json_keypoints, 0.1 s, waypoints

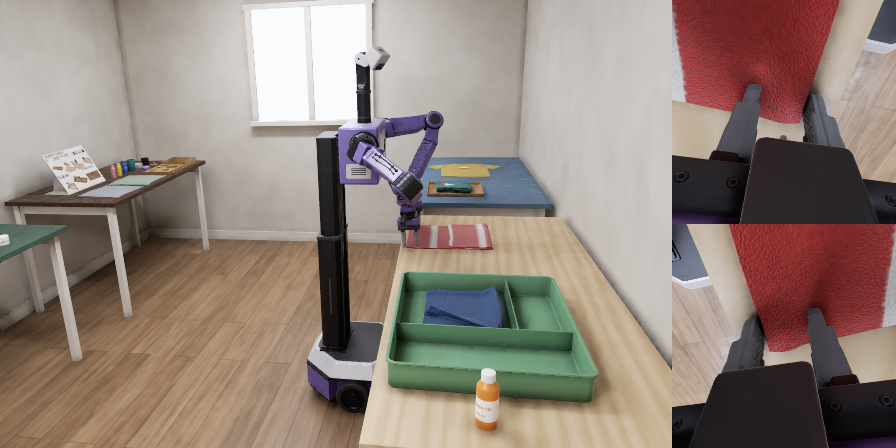R 260 -121 14, 7 0 -100, 100 0 7, 41. L 260 168 14, 8 0 -100, -100 0 -8, 40. Base. Camera 392 -2423 831, -19 94 -30, 98 19 -4
{"right": {"points": [251.0, -120.6, 133.9, 229.5, -120.8, 12.0, 290.0, -120.6, 16.4]}, "left": {"points": [250.5, 167.4, 134.0, 230.0, 167.9, 12.0, 289.8, 168.0, 16.7]}, "base": [0.0, 0.0, 0.000]}

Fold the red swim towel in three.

{"right": {"points": [252.9, -119.5, 131.8, 236.2, -119.9, 9.8, 291.2, -119.8, 14.8]}, "left": {"points": [253.3, 166.5, 129.8, 237.3, 166.7, 7.9, 291.2, 166.8, 12.8]}, "base": [0.1, 0.0, 0.000]}
